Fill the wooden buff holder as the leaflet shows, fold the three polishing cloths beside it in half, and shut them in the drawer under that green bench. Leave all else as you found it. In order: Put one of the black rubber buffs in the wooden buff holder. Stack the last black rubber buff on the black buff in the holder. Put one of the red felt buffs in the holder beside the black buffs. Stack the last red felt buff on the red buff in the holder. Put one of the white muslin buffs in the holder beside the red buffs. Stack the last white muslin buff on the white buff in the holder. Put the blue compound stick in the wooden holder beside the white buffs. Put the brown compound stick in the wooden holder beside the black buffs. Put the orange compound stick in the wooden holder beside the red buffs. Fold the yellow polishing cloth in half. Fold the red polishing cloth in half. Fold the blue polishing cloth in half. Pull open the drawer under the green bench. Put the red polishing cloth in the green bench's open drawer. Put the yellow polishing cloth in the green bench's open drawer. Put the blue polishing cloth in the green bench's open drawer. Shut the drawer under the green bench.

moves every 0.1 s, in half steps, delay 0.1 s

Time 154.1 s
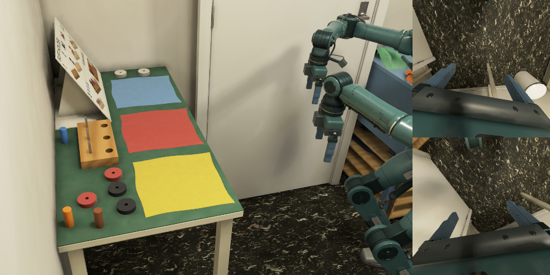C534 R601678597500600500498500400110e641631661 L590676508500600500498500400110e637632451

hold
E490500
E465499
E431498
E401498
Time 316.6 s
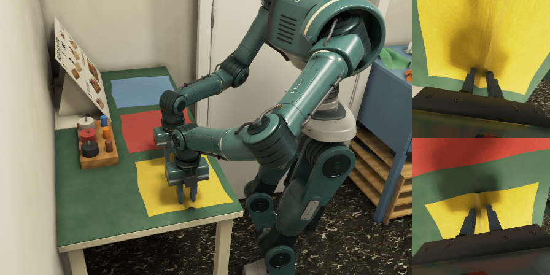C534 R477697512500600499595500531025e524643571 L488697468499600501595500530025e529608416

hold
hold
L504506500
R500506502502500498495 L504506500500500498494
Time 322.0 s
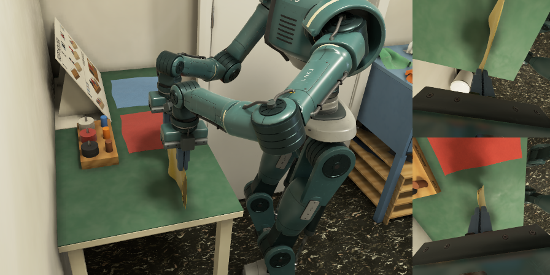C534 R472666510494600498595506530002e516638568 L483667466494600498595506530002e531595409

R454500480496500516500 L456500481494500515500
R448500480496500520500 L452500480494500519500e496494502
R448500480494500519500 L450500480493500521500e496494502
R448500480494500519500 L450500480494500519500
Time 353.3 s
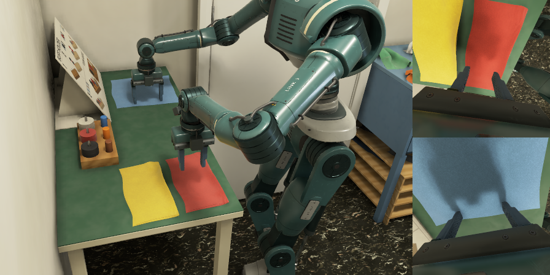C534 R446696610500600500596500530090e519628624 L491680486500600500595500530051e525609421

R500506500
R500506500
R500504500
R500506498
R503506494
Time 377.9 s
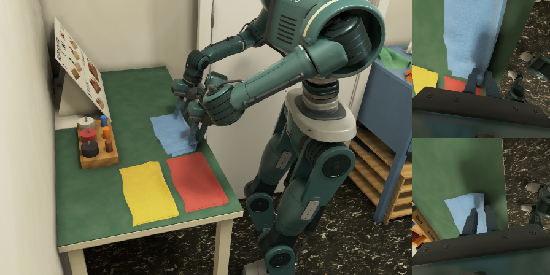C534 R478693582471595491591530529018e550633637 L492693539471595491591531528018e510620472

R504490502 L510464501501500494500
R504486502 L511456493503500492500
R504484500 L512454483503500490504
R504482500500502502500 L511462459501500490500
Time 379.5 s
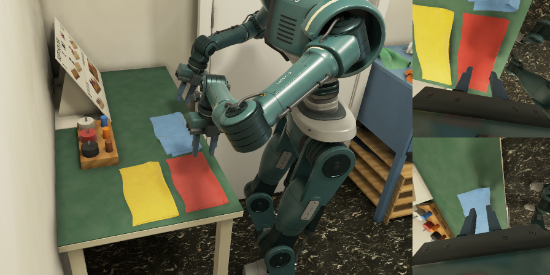C534 R480679583463592489588539527026e553627643 L499675491491600497595510530040e522604420

R494490499497500510500 L499498423501500494500
R494490501497500510500 L499500421
R494490501497500510504 L497500423500500496500
R494490501499500510500 L497500423500500496500
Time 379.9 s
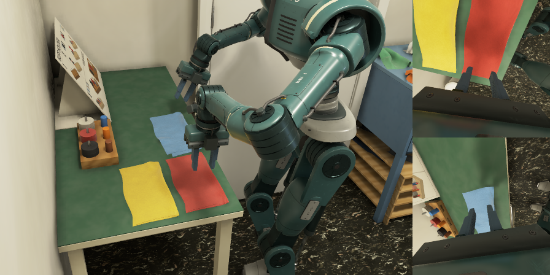C534 R479677583456589487585545526030e555625645 L499675474494600498595506530040e533599409

R494490501499500510503 L495500421500500496500
R494490501497500510500 L495500421500500496500
R494490501497500510500 L497500423501500494500
R496492500497500508500 L498500433
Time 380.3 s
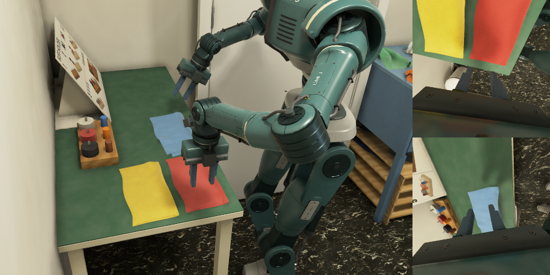C534 R477675583450585485582552526033e557624646 L498675457497600498595503530040e543594402

R496492500497500508500 L497500443500500498500
R496494502 L498500453500500498500
R496496502500500504503 L498500464
R498496500500500504500 L499500476500500498500
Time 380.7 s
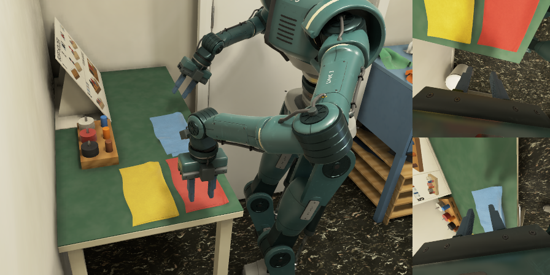C534 R477673584446583484579556525034e558623646 L498674446500600499595501530040e549591399

L500500484e504490497
R500500500
hold
R500500500
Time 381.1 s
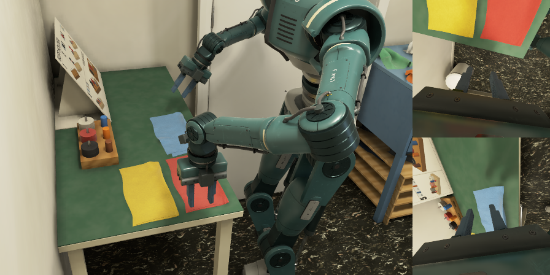C534 R476673584445582484578557525036e558623646 L498674443500600499595500530040e550590398

L500500500
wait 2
B497500501
B489500505
B476499509
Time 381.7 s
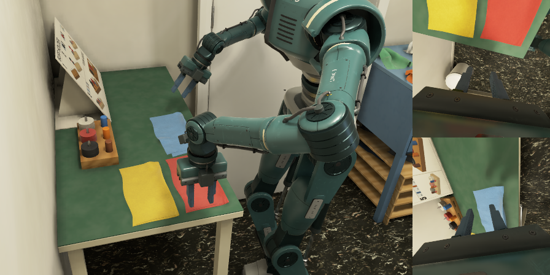C534 R477673583445582484578557525036e559623647 L498675443500600499595500530040e552590398

B463498514
B452497518
B445497522
B439497524
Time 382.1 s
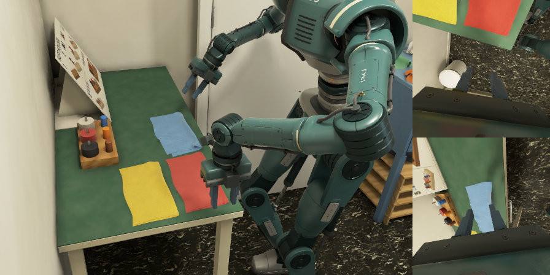C534 R491673582446582481577557528036e572623649 L519674442500600499594500535040e578590401

B437496525
B435496525
B438496525
B443497523
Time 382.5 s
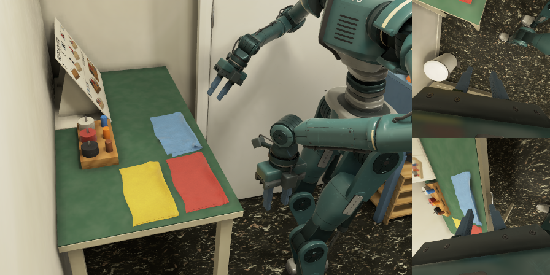C534 R515673580448582477575557534036e590623653 L553674443500600499591500542040e615590406

B451498520
B459498516
B470498512
B483499507
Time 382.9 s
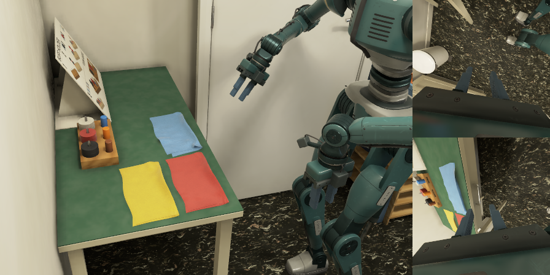C534 R532672580449582474573557538036e602623657 L578674445500600499588500547040e639590411

hold
hold
hold
hold
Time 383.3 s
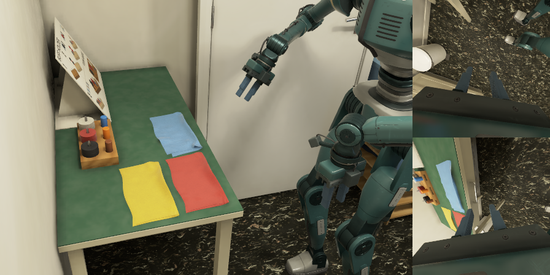C534 R534673580449582474572557539036e603623657 L581675446500600499588500547040e640590412

hold
hold
hold
R500502500 L500502500
R500512500e500512500 L500512500e500512500
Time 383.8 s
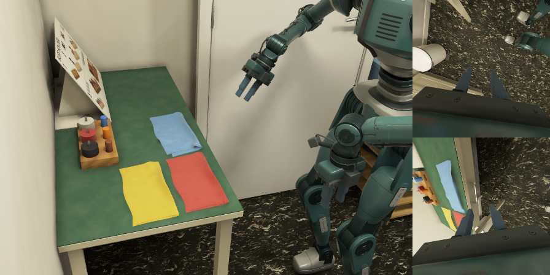C534 R534673580449582474572557539036e603623657 L581674446500600499588500547040e640590412

R500528500e500530500 L500530500e500530500
R500544500e500542500 L500544500e500542500
R500552500e503546499 L500552500e497546501
R500550500e503546499 L500550500e497546501
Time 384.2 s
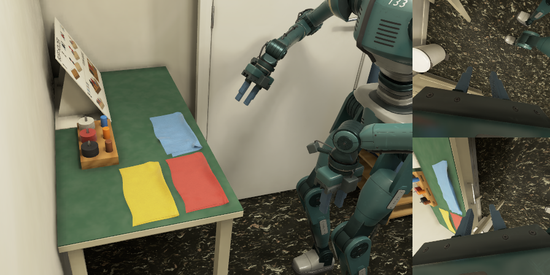C534 R534680580449582474572557539036e603631657 L581682446500600499588500547040e640598412

R500544500e501544498 L500544500e500544500
R500544500e500542500 L500542500e500544500
R500542500e500542500 L500542500e500542500
R500540500e500542500 L500540500e500540500
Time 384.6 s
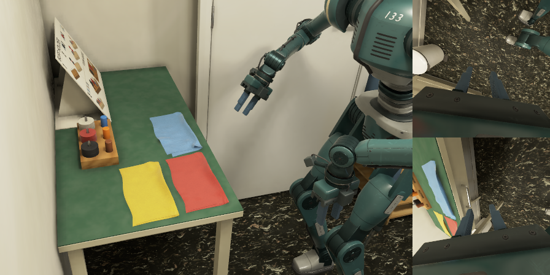C534 R534690580449582474572557539036e603640657 L581692446501600499588500547040e640608412

R500530500e497538503 L500530500e503536499
R500514500e497522503 L500514500e504524499
hold
R500500500
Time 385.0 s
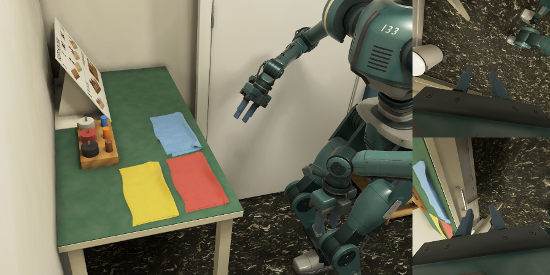C534 R534695580449582474572557539036e603645657 L581697446500600499588500547040e641613412

L500502500
hold
hold
R497504497499500502500 L496498501
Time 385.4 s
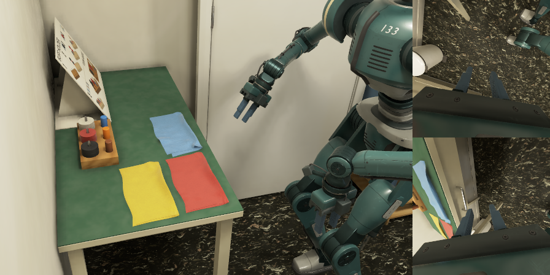C534 R534695580449582474572557539036e603645657 L581697446500600499588500547040e640613412

R494506494499502504500 L492494504500502500500
R489508488498504506500 L485490508500504500500
R486512485496504507500 L482486511500504500500
R481516481494504511500 L475482513500504500500
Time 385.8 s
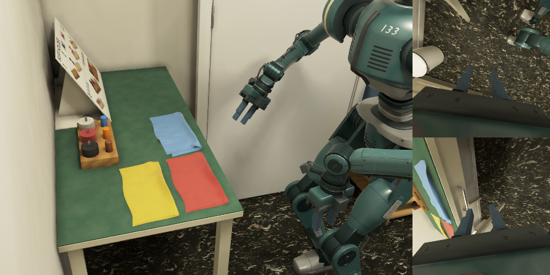C534 R532697578445580474571561536036e604649654 L578695447500600499589500546040e638613412

R478518476494504513500 L470480516500506500500
R474522471493506517500 L464476520500508500500
R470524469492508518500 L459470525500508500500
R470526469492508518500 L457468524502508501500
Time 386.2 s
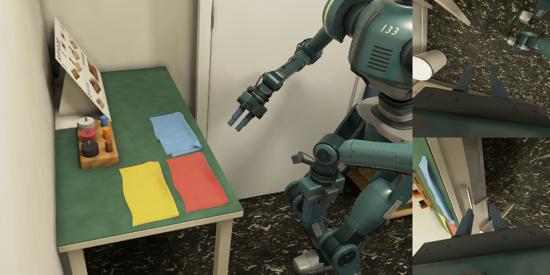C534 R526702572436571472565570530036e607657647 L571689451500600499591500541040e631613414

R469526467492508518500 L457470524502508501500
R469526467492508518500 L457470524500510500500
R469526467492508518500 L457470524500510500500
R474522471493508517500 L464474520500508500500
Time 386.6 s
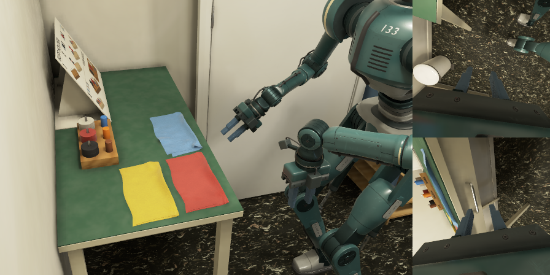C534 R519707565425560473556580522036e611666635 L561683457500600500594500535040e622612417

R478518476493506515500 L469476518499506502500
R483514482496506511500 L474480515499504502500
R486512485497504510500 L477486512500504500500
R491510489498502508500 L485490508
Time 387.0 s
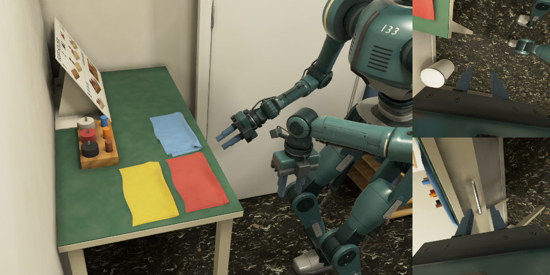C534 R515710560419552474549585516036e614671625 L555678460500600500595500531040e617611419

R494506492499502504500 L490492505500502500500
R497504495497502501500 L495496503
hold
R500500500500500500500
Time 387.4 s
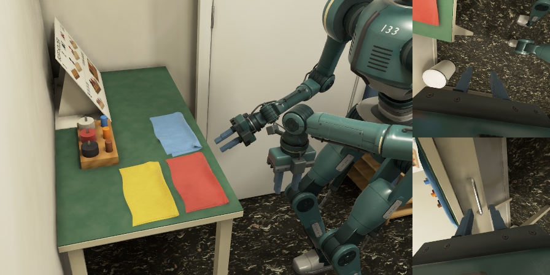C534 R514711559417550474548587515036e615672622 L554677460500600500595500530040e615611420

hold
R500500500
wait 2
R496502501
R492504499
R486504498
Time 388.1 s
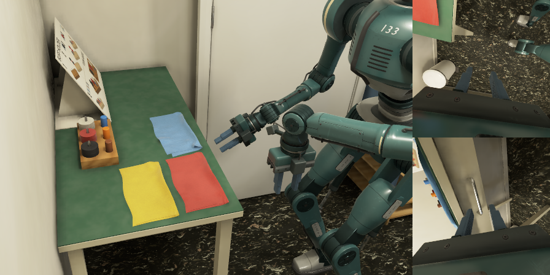C534 R513712559417550474548587515036e614672622 L554677460500600500595500530040e615611420

R482504496
R478506495
R475510494
R469510492
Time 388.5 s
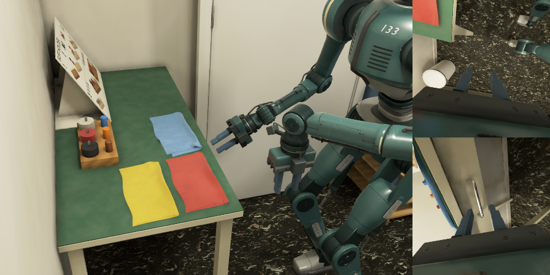C534 R509713558417550474548587515036e610672620 L554677460500600500595500530040e615611420

R466512494
R464514493
R465514491
R471514491
